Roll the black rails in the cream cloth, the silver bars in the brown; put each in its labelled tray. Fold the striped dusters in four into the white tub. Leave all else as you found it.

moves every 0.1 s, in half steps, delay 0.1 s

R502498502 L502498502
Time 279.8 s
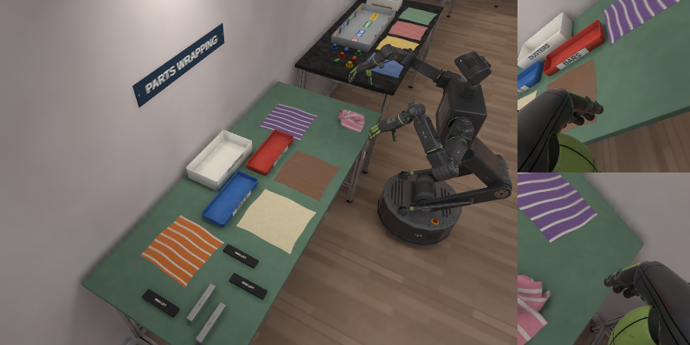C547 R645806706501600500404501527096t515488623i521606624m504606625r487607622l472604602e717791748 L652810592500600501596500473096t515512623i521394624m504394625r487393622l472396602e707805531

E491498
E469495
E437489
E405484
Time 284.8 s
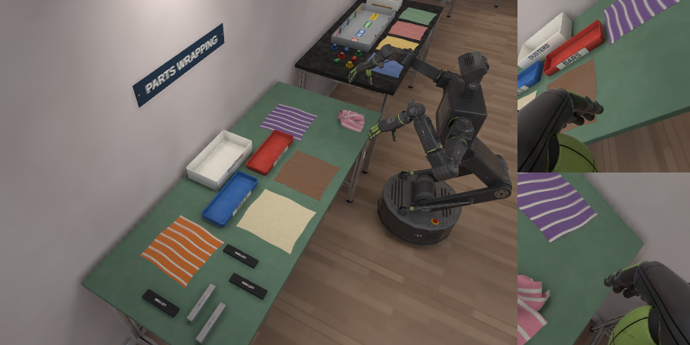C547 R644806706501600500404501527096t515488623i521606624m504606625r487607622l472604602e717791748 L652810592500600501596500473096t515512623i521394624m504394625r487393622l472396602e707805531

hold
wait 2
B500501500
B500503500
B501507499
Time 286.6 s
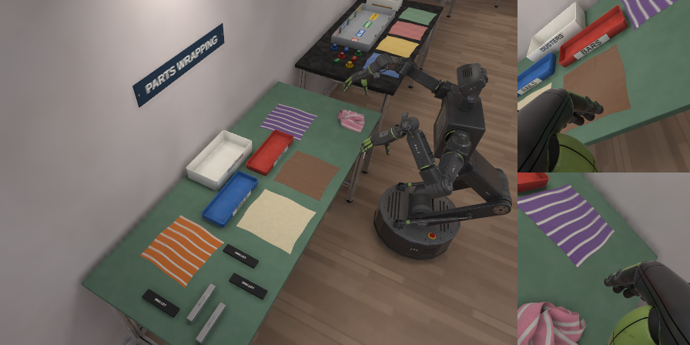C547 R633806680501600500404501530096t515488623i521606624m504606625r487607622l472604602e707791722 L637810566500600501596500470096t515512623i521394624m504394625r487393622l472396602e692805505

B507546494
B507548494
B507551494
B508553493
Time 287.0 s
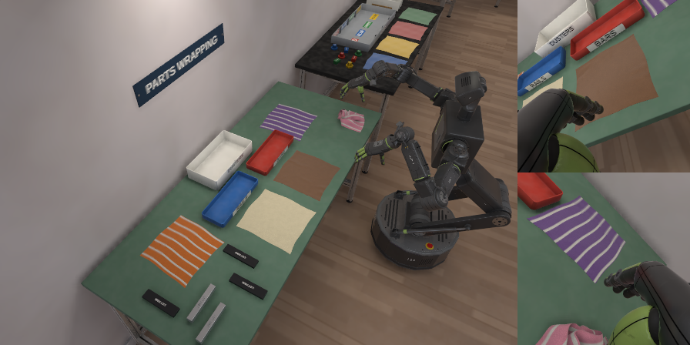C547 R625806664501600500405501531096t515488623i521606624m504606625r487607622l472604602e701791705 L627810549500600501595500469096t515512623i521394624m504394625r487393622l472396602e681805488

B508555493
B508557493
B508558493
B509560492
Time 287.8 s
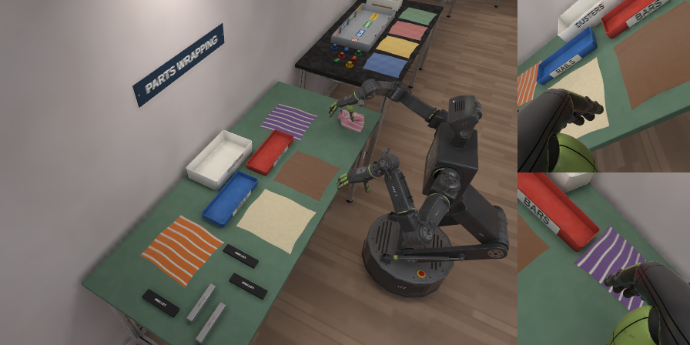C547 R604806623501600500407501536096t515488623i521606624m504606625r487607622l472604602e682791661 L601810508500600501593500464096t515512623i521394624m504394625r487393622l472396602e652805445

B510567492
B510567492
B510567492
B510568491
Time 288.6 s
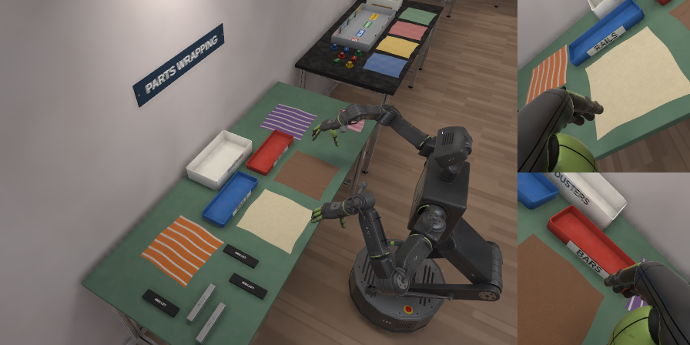C547 R577806576501600500409501540096t515488623i521606624m504606625r487607622l472604602e657791611 L568810462500600501591500460096t515512623i521394624m504394625r487393622l472396602e616805397

B509568491
B510568492
B510567492
B510566492
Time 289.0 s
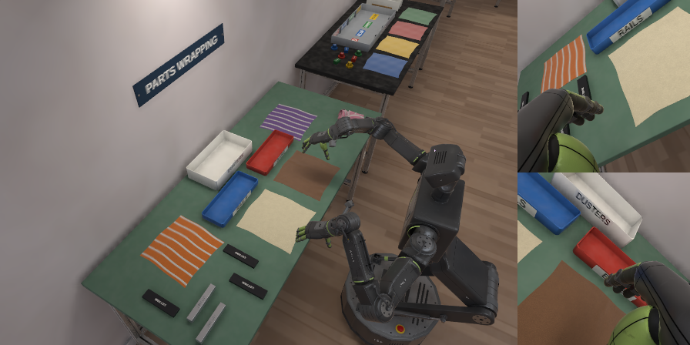C547 R563806554501600500410501543096t515488623i521606624m504606625r487607622l472604602e644791586 L551809440500600501590500457096t515512623i521394624m504394625r487393622l472396602e597805373

B509564492
B509563492
B509562492
B509561492
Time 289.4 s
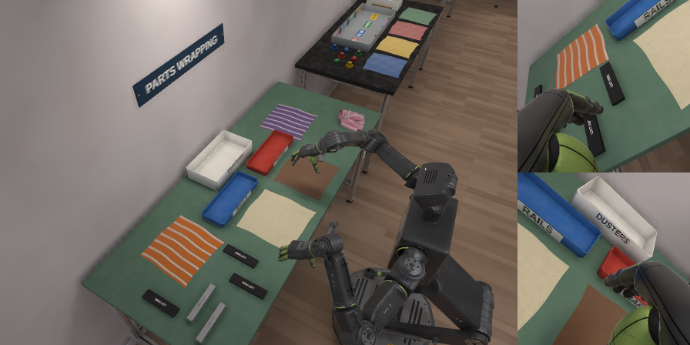C547 R549806533501600500411501545096t515488623i521606624m504606625r487607622l472604602e630791563 L534810419500600501589500455096t515512623i521394624m504394625r487393622l472396602e579805351

B509560492
L503498501 B508558493
B508555493
B508553494
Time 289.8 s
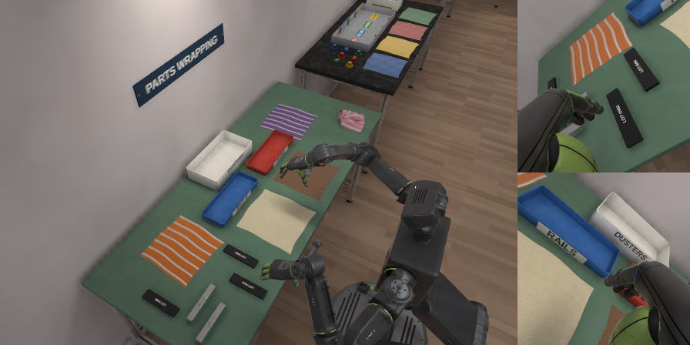C547 R534806512501600500412501547096t515488623i521606624m504606625r487607622l472604602e614791537 L516810398500600501588500453096t515512623i521394624m504394625r487393622l472396602e557805327

B507551494
B507549494
B507547494
B506545494
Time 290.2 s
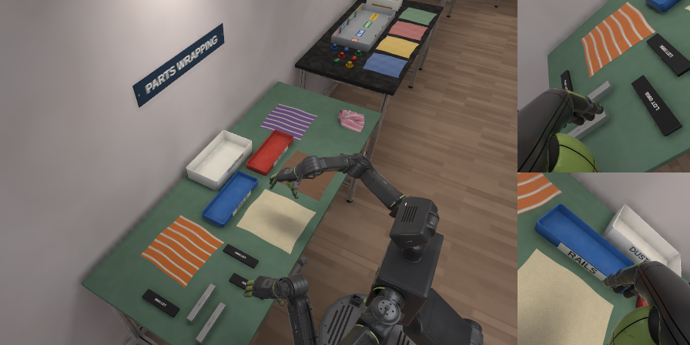C547 R524806498501600500413501549096t515488623i521606624m504606625r487607622l472604602e606791524 L504810385500600501587500451096t515512623i521394624m504394625r487393622l472396602e545805314

B506542495
B505539495
B505536495
B505533496
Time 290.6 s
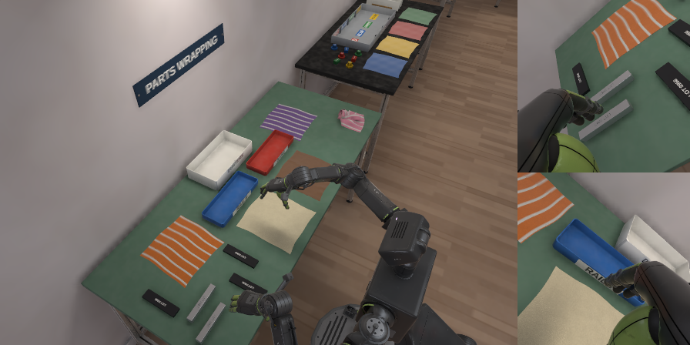C547 R514806485501600500414501550096t515488623i521606624m504606625r487607622l472604602e596791509 L492810372500600501586500450096t515512623i521394624m504394625r487393622l472396602e532805301

B505530497
B504527497
B503524497
B503521497
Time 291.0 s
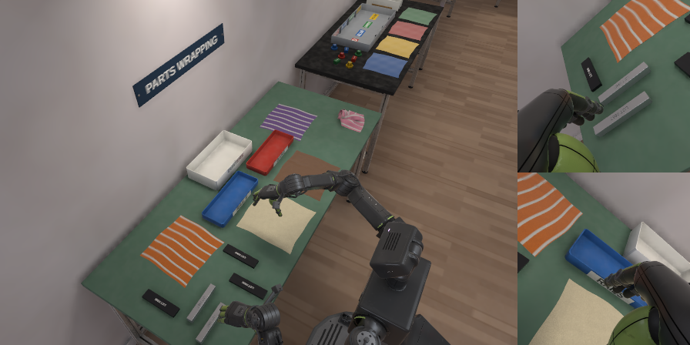C547 R507806476501600500414501551096t515488623i521606624m504606625r487607622l472604602e589791499 L484810363500600501586500449096t515512623i521394624m504394625r487393622l472396602e522805291

B502518497
B502514498
B502511499
B501508499
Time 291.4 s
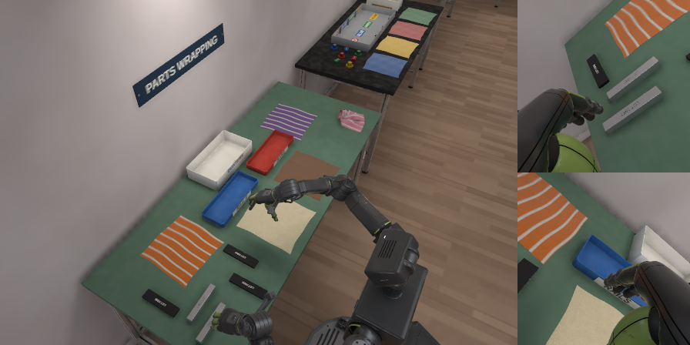C547 R503806471501600500414501552096t515488623i521606624m504606625r487607622l472604602e585791492 L479810358500600501586500448096t515512623i521394624m504394625r487393622l472396602e517805285

B500505499
hold
hold
hold
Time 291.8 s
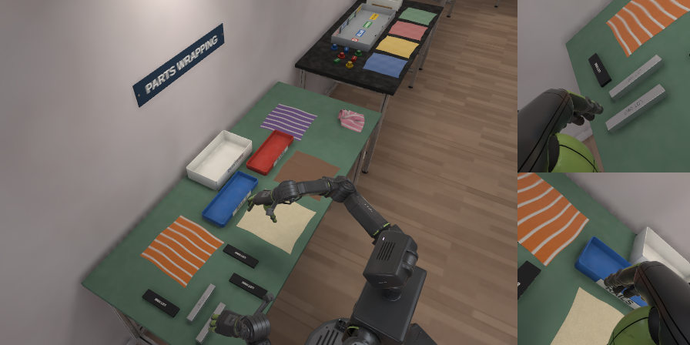C547 R502806470501600500415501552096t515488623i521606624m504606625r487607622l472604602e584791491 L478810357500600501585500448096t515512623i521394624m504394625r487393622l472396602e515805284

hold
hold
R503496501 L503496501
R503486501e500490500 L503486501e500490500
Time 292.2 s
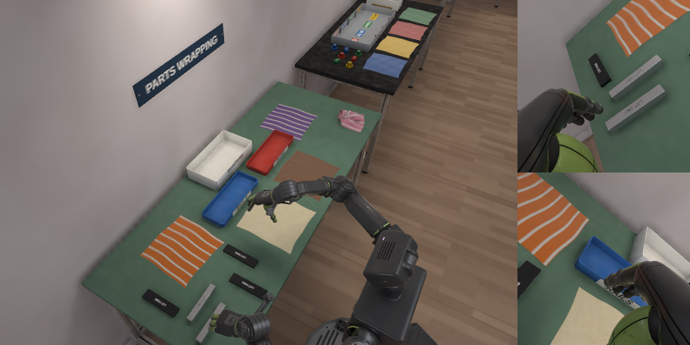C547 R502806470501600500415501552096t515488623i521606624m504606625r487607622l472604602e583791491 L478810357500600501585500448096t515512623i521394624m504394625r487393622l472396602e515805284

R503472501e500474500 L503470501e500474500
R503458501e500460500 L503458501e500462500
R503448501e499454498 L503448501e498454504
R503444501e498450497 L503444501e496452505
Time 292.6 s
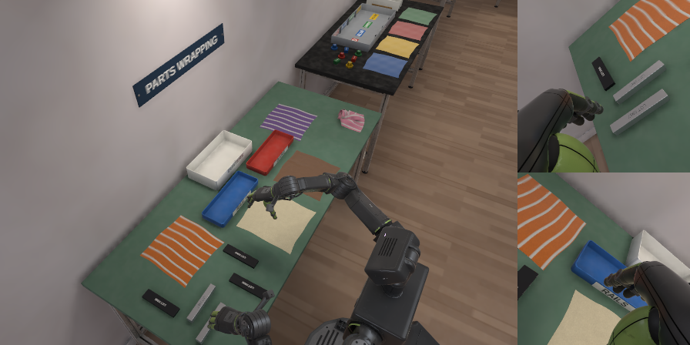C547 R502799470501600500415501552096t515488623i521606624m504606625r487607622l472604602e583786490 L478803357500600501585500448096t515512623i521394624m504394625r487393622l472396602e515800284

R503450501e499454498 L503448501e499454503
R504454502e500458500 L503454501e500458500
R505458501e500460500 L503458501e502460499
R503462501e500462500 L504462502e502462499
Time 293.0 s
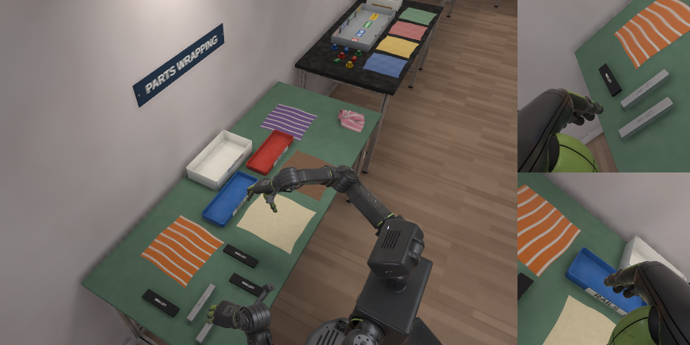C547 R502789470501600500415501552096t515488623i521606624m504606625r487607622l472604602e583775490 L478792357500600501585500448096t515512623i521394624m504394625r487393622l472396602e514790284

R503462501e500462500 L504462500e500464500
R503466501e499466503 L504466500e502464496
R503482501e500478504 L503480501e509474495
hold
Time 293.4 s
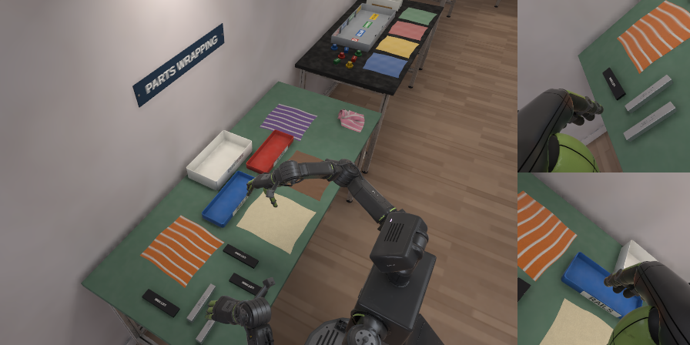C547 R502781470501600500415501552096t515488623i521606624m504606625r487607622l472604602e584766491 L478785357500600501585500448096t515512623i521394624m504394625r487393622l472396602e515780284

hold
R504496500
hold
hold
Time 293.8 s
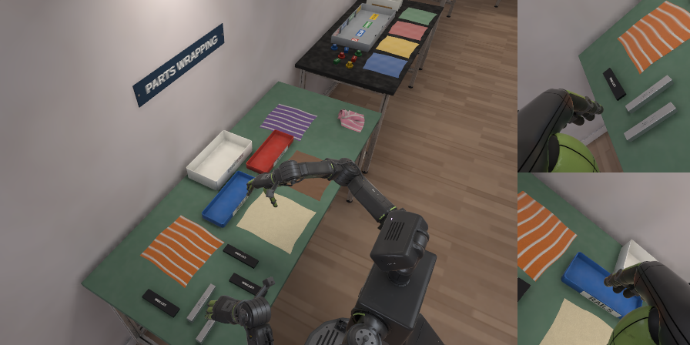C547 R502782470501600500415501552096t515488623i521606624m504606625r487607622l472604602e584766491 L478785357500600501585500448096t515512623i521394624m504394625r487393622l472396602e515780284

B503502500
B512505500
B524510500
B536515500
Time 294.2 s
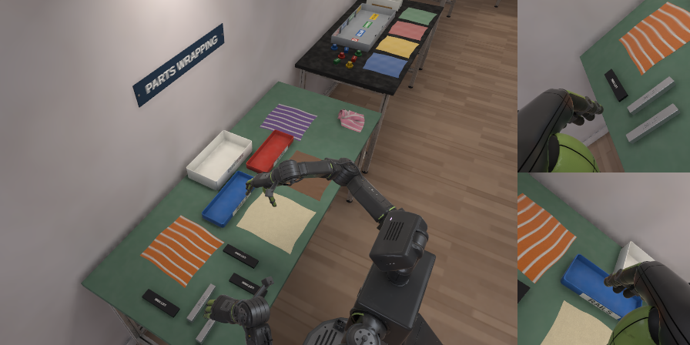C547 R500781470500600500415500552096t515488623i521606624m504606625r487607622l472604602e581766491 L476784358500600501585501448096t515512623i521394624m504394625r487393622l472396602e513780284

B545519500
B550522500
B552523500
B551522500
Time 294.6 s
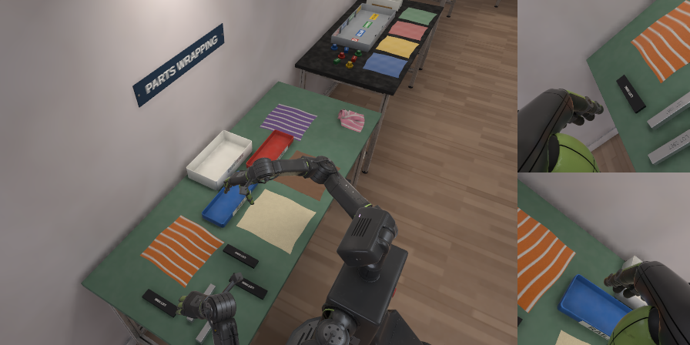C547 R476782473501600500415501552096t515488623i521606624m504606625r487607622l472604602e561766494 L452785361500600501585500448096t515512623i521394624m504394625r487393622l472396602e493780287

B548520500
B542518500
B533514500
B522509500
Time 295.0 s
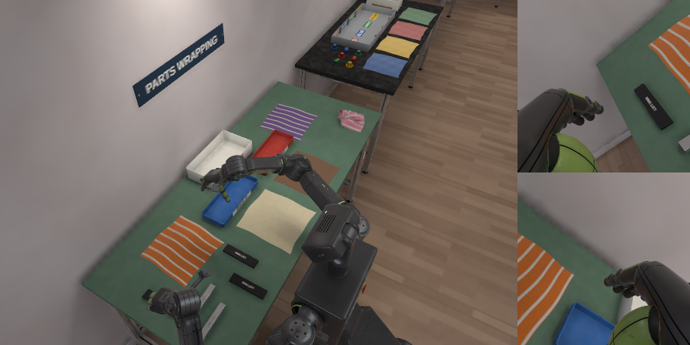C547 R455782477501600500415501552096t515488623i521606624m504606625r487607622l472604602e539766497 L431785364500600501585500448096t515512623i521394624m504394625r487393622l472396602e470780290

B510504500
hold
hold
hold
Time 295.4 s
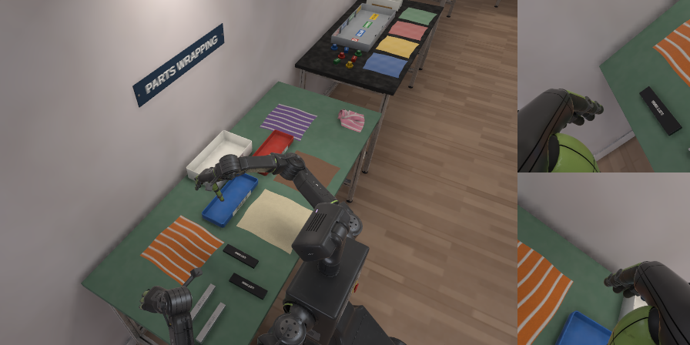C547 R451781477501600500415501552096t515488623i521606624m504606625r487607622l472604602e533766498 L427784365500600501585500448096t515512623i521394624m504394625r487393622l472396602e464780291

hold
hold
hold
hold
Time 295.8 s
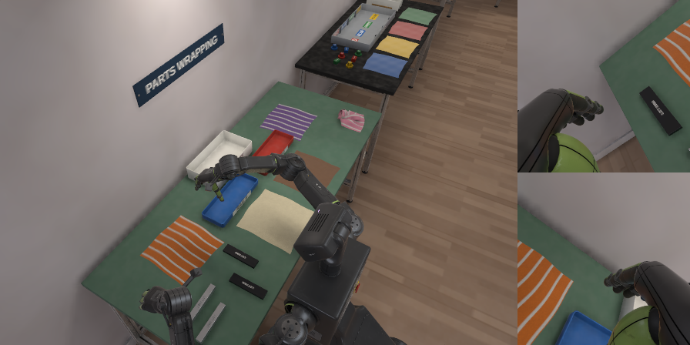C547 R451782477501600500415501552096t515488623i521606624m504606625r487607622l472604602e532766498 L426785365500600501585500448096t515512623i521394624m504394625r487393622l472396602e464780291

hold
hold
hold
R502500499
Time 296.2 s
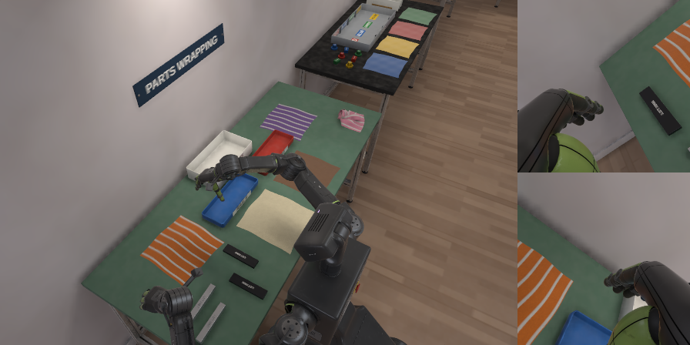C547 R451781477501600500415501552096t515488623i521606624m504606625r487607622l472604602e532766498 L427785365500600501585500448096t515512623i521394624m504394625r487393622l472396602e464780291

R501504495496498500500
R502510487491498501500
R502516480486498499500e502508503
R501522471480496498500e502508503
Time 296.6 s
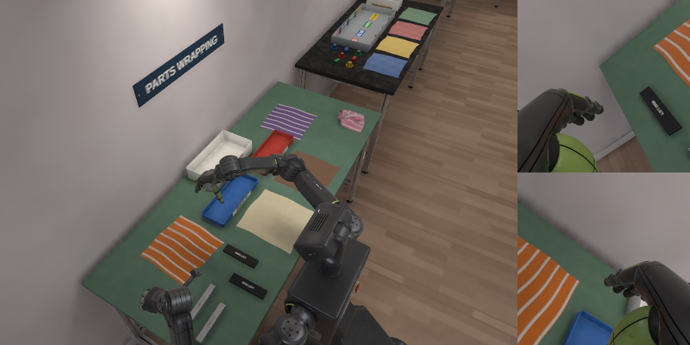C547 R451783475501600495414503551096t515488623i521606624m504606625r487607622l472604602e532767498 L427785365500600501585500448096t515512623i521394624m504394625r487393622l472396602e464780291

R503528463476496498500e500516504
R505534455470496497500e501520506
R507536446465494496500e505524509
R510536440459496494500e505526509
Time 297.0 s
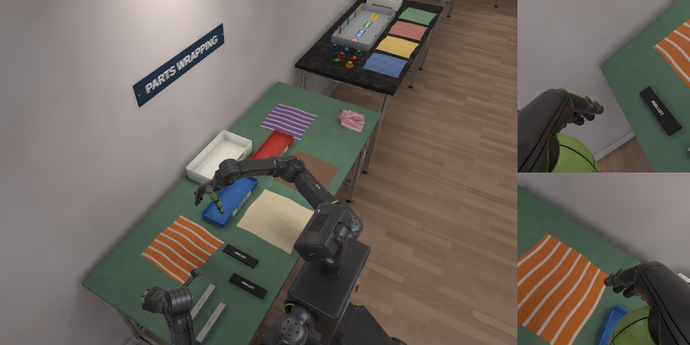C547 R451790465504597475413515546096t515488623i521606624m504606625r487607622l472604602e533770499 L427785365500600501585500448096t515512623i521394624m504394625r487393622l472396602e464780291

R515536432453498491500e505530509
R520532425446500488500e505532509
R527526421441502484500e505536509
R530518419437504482500e508538509
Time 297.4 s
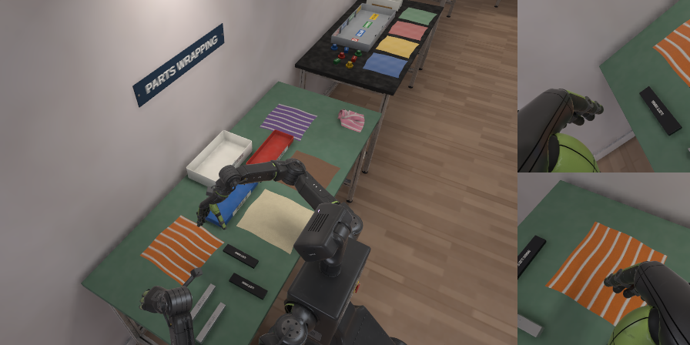C547 R455798447511580442414537535096t515488623i521606624m504606625r487607622l472604602e534776501 L427785365500600501585500448096t515512623i521394624m504394625r487393622l472396602e464780291

R533510419433508478500e513538511 Le502498499
R536500420427510469500e516540511
R535488427424514464500e515542510
R532478436423516458500e517546508
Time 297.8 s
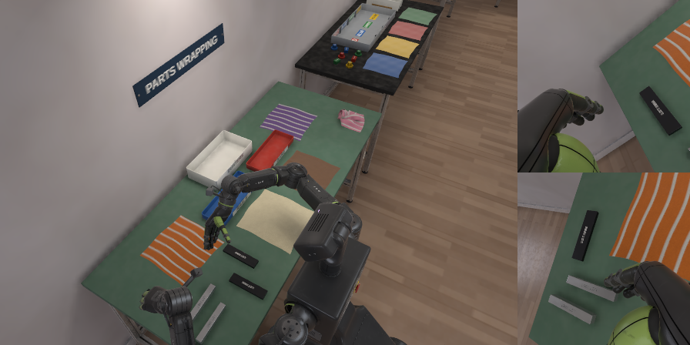C547 R463797426517530406430570509096t515488623i521606624m504606625r487607622l472604602e537787504 L427785365500600501586500448096t515512623i521394624m504394625r487393622l472396602e464780291

R528472450421518450500e519548507
R522466463420520441500e520546506
R512464477418522435500e522546505
R500468493420522429500e526550505
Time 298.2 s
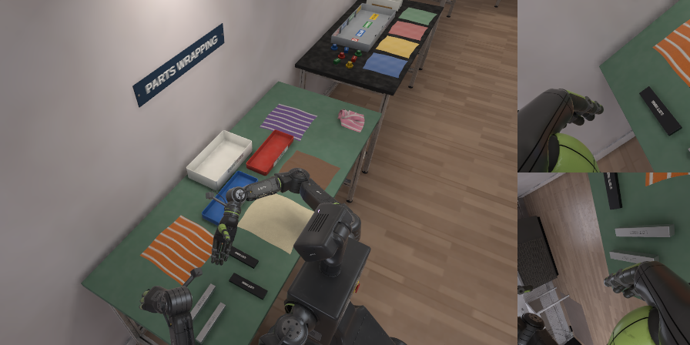C547 R466789417505473404459587474096t515488623i521606624m504606625r487607622l472604602e540794505 L427785365500600501585500448096t515512623i521394624m504394625r487393622l472396602e464779291

R487466510420524427500e525544503
R461452533421530431500e520532502
R435438556422538437500e514516503
R424438574424542441500e505506501
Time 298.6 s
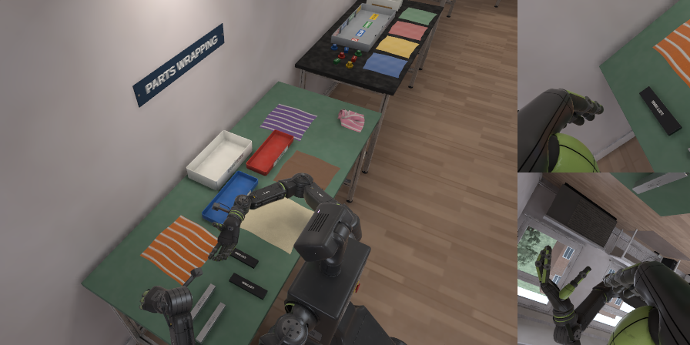C547 R458778422460432438492570429096t515488623i521606624m504606625r487607622l472604602e546803506 L427785365500600501585500448096t515512623i521394624m504394625r487393622l472396602e464779291

R423454589428542439500e505504501
R430480594430540435500e503500501
R442508589433536433500
R454532582437532431500
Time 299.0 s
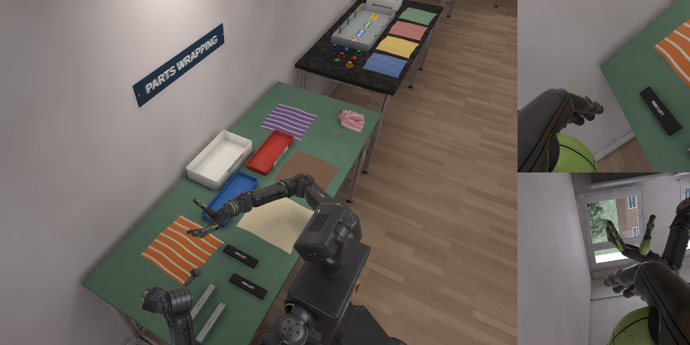C547 R439772443417445494490527404096t515488623i521606624m504606625r487607622l472604602e547803507 L427785365500600501585500448096t515512623i521394624m504394625r487393622l472396602e464779291

R468552571439530430500e503504501
R485564556443526429500e503504501
R501576537446522427500e500500500
R518580522450518430500e500500500
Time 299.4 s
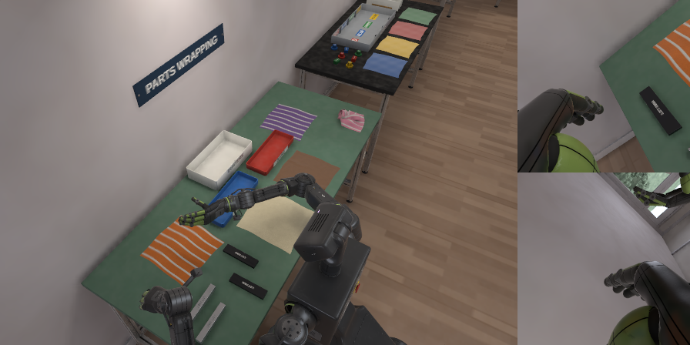C547 R433787459404502526474492404096t515488623i521606624m504606625r487607622l472604602e547804507 L427785365500600501585500448096t515512623i521394624m504394625r487393622l472396602e464780291

R533582508456514431500e503502501
R547578500460512431500e503500501
R558570491464508433500e500498500
R564562482469506437500e501498502
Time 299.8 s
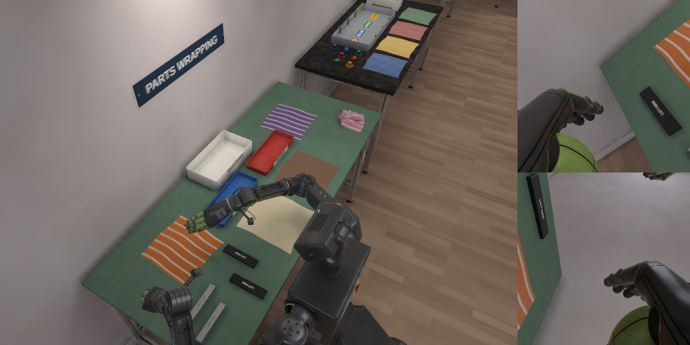C547 R441807460423559526456480412096t515488623i521606624m504606625r487607622l472604602e548804507 L427785365500600501585500448096t515512623i521394624m504394625r487393622l472396602e464779291

R569552479474502441500e500500500
R574540479478500445500e500498500
R574532479482500448500e501498502
R572524480485498453500e497498499
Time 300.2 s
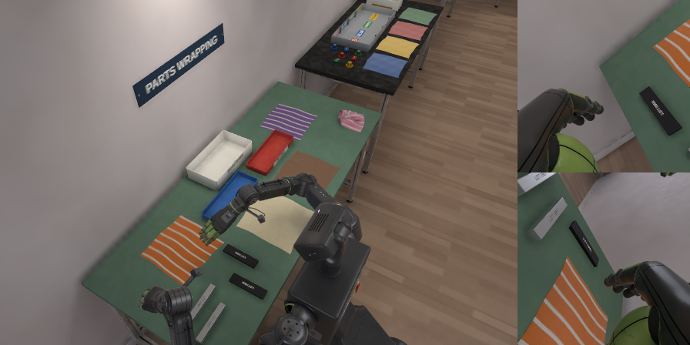C547 R458820454457589512447486417096t515488623i521606624m504606625r487607622l472604602e549804507 L427785365500600501585500448096t515512623i521394624m504394625r487393622l472396602e464779291

R567516483487496459500e500498500
R562510486490496464500e500498500
R554504488493496469500e497500499
R546502491494496475500
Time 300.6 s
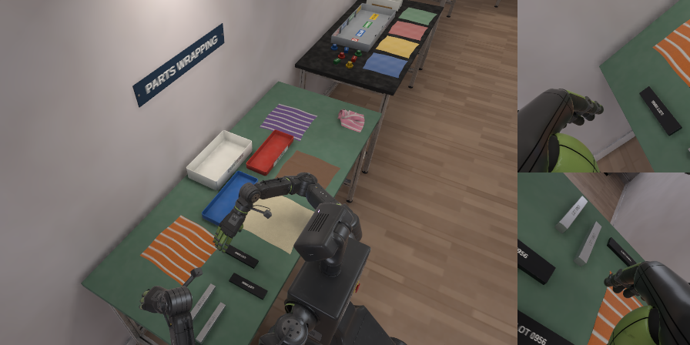C547 R473824450485599503446495416096t515488623i521606624m504606625r487607622l472604602e549803508 L427785365500600501585500448096t515512623i521394624m504394625r487393622l472396602e464779291

R535500493495496480500
R526500496498496485500
R518500499499498491500
R509498499500500496500
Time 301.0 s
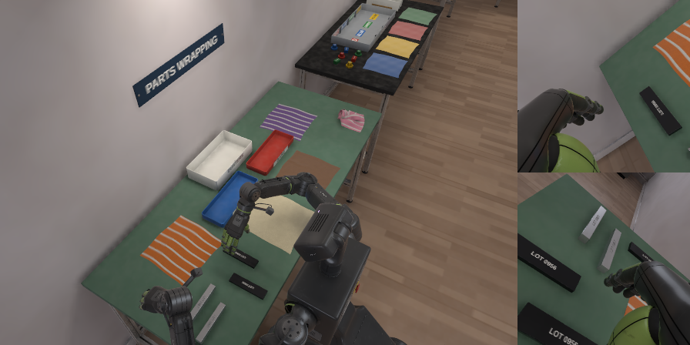C547 R480824449499600500448500415096t515488623i521606624m504606625r487607622l472604602e549803508 L427785365500600501585500448096t515512623i521394624m504394625r487393622l472396602e464780291

hold
R503498501
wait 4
R505496501
hold
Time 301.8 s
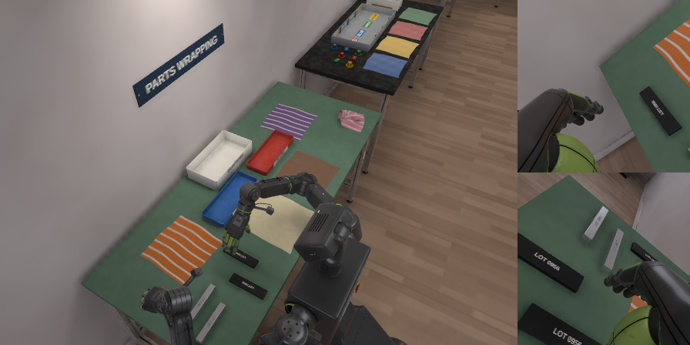C547 R481824448500600500448500415096t515488623i521606624m504606625r487607622l472604602e549803508 L427785365500600501585500448096t515512623i521394624m504394625r487393622l472396602e464780291

hold
Rt500501500i500499500m500499500r500499500l500499500 L501498502500502500500t500499500i500501500m500501500r500501500l500501500
Rt500512501i500488501m500488500r500488500l500491505 L496500509500508500500t500489501i500512501m500512500r500512500l500509505
R500500500t500511501i500487501 L491502520500516500500i500513501l500508504
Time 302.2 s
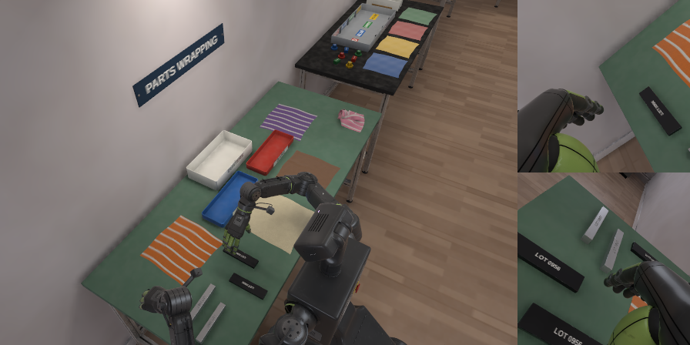C547 R481824449500600500448500415096t515489623i521604625m504606625r487606622l472603603e549803508 L427785365500600501585500447096t515511623i521396625m504394625r488394622l472397603e464780291

Rt500515501i500487501m500488500r500489500 L486508527500524500500t500485501i500513501m500512500r500512500
R502502499t500512500i500489500m500488500r500488500l501490504 L479512531500530500500t500487500i500511500m500512500r500512500l501510504
R503504501t500506500i500497500m500498500r500493500l501494502 L479516534501532502500t500493501i500503500m500502500r500507500l500505502
R503506501t501521499i500489500m500494500r500493500l500493502 L480520533501534502500t501479499i500511500m500506500r500506500l500505501
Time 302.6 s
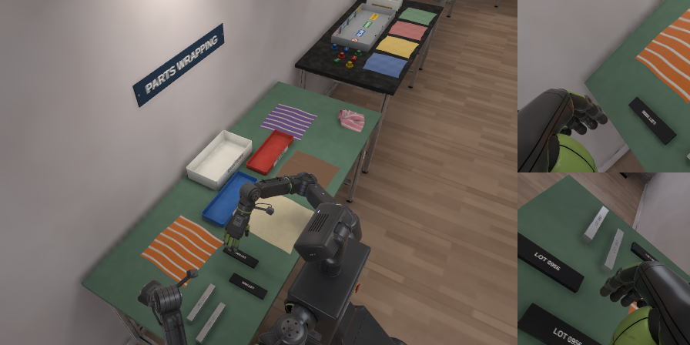C547 R481825448500600500448500415067t515506624i521587626m504589625r488589622l472592608e549803508 L422787371501600501573500431067t515494624i521413626m504411625r488411622l473409609e461781294

R503506501t500505500i500498500m500498500l500497500 L482524532500534500500t500495500i500502500m500501500
R502506499t501522497i500488499m500492499 L481526530500532500500t501479497i500511499m500508499r500502500
R502508499t499492500i500502500m500497500 L483528529501532502500t499508500i500498500m500503500
R501508502i500503500m500499500 L484532528501534502500i500497500
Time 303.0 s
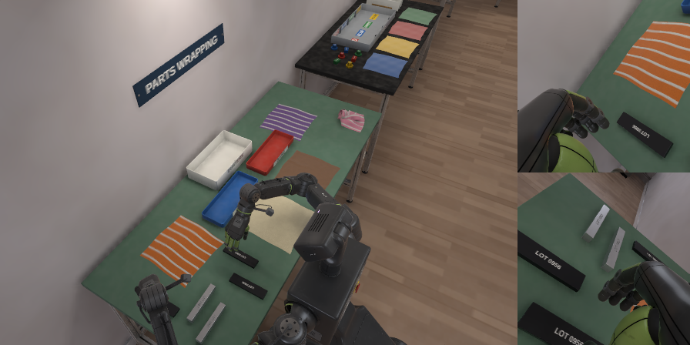C547 R481826448500600500448500415045t516522624i521579625m504584625r488585622l473583611e549804508 L417793378501600500553500415045t516478624i521420625m504416625r488414622l473413609e458783298

R501508502 L484534528500534500500
R501510502 L483536526500532500500
R502512499 L485538525501532502500
R502512499498500501500 L487542524501534502500
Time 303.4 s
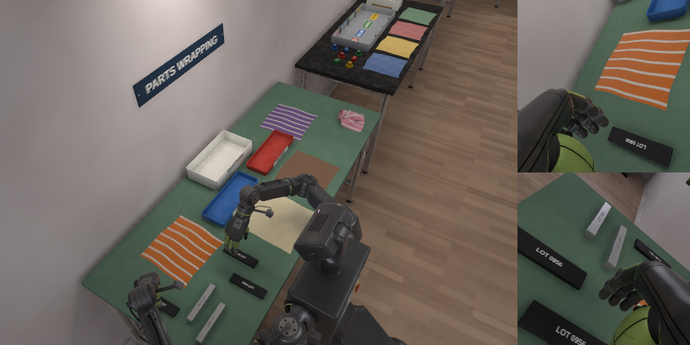C547 R480829448500600500448500415060t515510624i521584626m504584625r488585622l473583611e550805507 L413802384501600500530500404059t515490625i521416626m504416625r488415622l473413609e455786303

R502512499 L487544524500534500500
R501512502 L488544523500532500500
R501512502 L490546522498532501500
R503514501 L489546521499534503500
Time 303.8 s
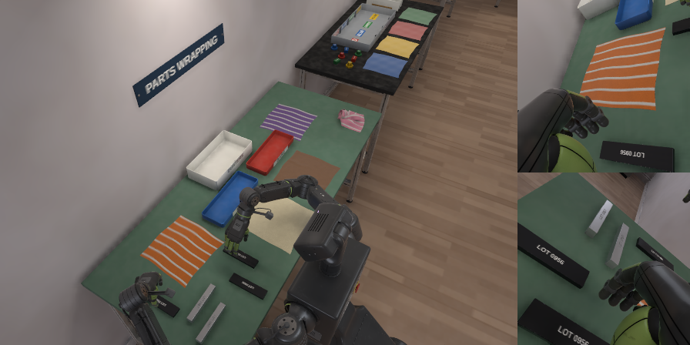C547 R480832448500600500448500415060t515509624i521584626m504584625r488585622l473583611e551807507 L410812389501600500504500400059t515490625i521416626m504416625r488415622l473413609e452791310

R502514499 L489548521501534502500
R502514499 L490550518500532500500
R500514500 L490550518500532500500
R501514502 L493552519500534500500
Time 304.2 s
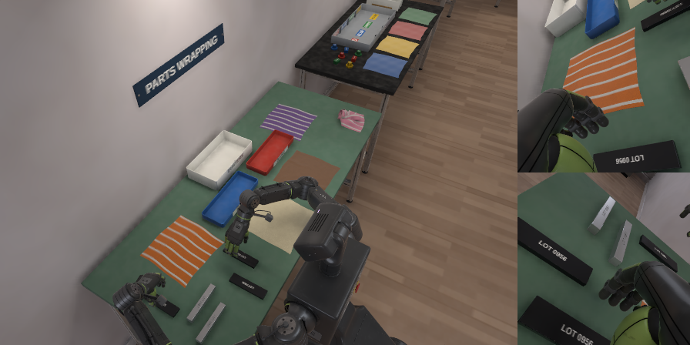C547 R480836448500600500448500415060t515509624i521584626m504585625r488585622l473583611e551809507 L407823394500600500479500402059t515490625i521416626m504416625r488415622l473413609e449795318

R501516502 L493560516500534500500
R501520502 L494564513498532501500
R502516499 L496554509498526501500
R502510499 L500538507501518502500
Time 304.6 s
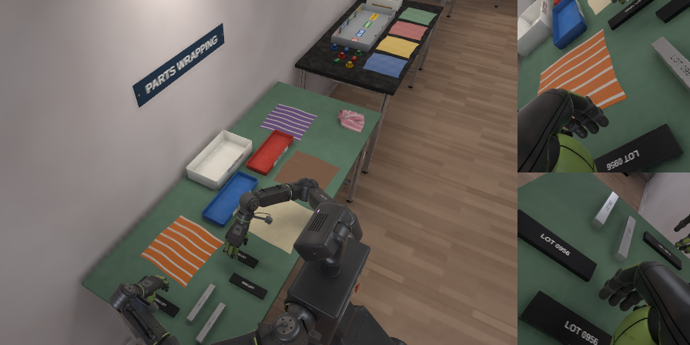C547 R480840448500600500448500415060t515509624i521584626m504585625r488585622l473583611e552811507 L405837397501600500455500411059t515490625i521416626m504416625r488415622l473413609e447800328

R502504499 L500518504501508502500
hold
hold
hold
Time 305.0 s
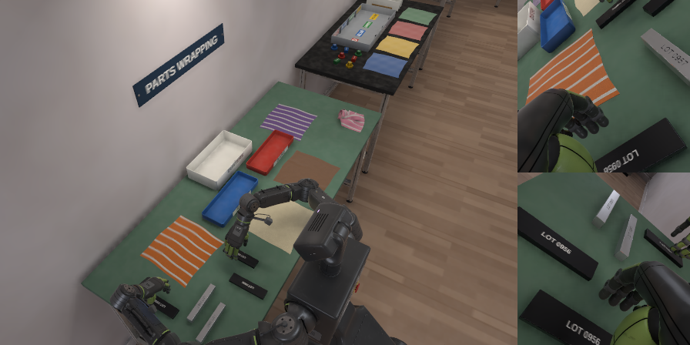C547 R479841448500600500448500415060t515509624i521584626m504585625r488585622l473583611e552811506 L404841398500600500450500413059t515490625i521416626m504416625r488415622l473413609e447802332

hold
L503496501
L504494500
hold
